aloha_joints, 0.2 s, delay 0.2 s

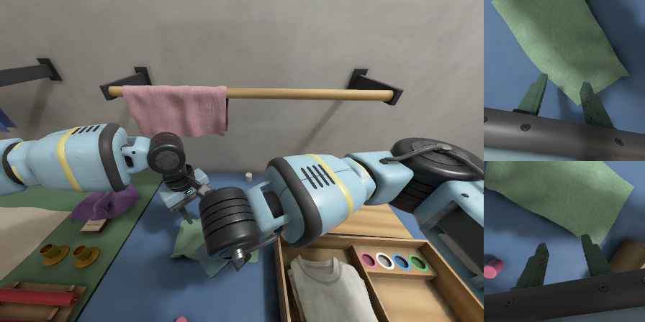R joints 121 10 -93 119 -103 88 69, 378 29 84, 21 5 -98, 64 -76 10, 46. L joints 128 37 -102 107 99 -74 -72, 486 125 83, -3 -15 -99, -65 75 -10, 46. Torso joints 368. Base. Head 0 38. Camera 214 0 482, 79 0 -61, 0 -100 0
[2.231, 0.646, -1.776, 1.860, 1.728, -1.292, -1.258, 0.42, 2.118, 0.179, -1.630, 2.078, -1.795, 1.530, 1.200, 0.42, 0.368, 0.000, 0.000, 0.000, 0.001, 0.661]

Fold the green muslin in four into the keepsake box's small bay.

[2.199, 0.557, -1.758, 1.748, 1.763, -1.358, -1.514, 0.42, 2.094, 0.124, -1.635, 2.043, -1.855, 1.560, 1.459, 0.42, 0.368, 0.000, 0.000, 0.000, 0.001, 0.663]
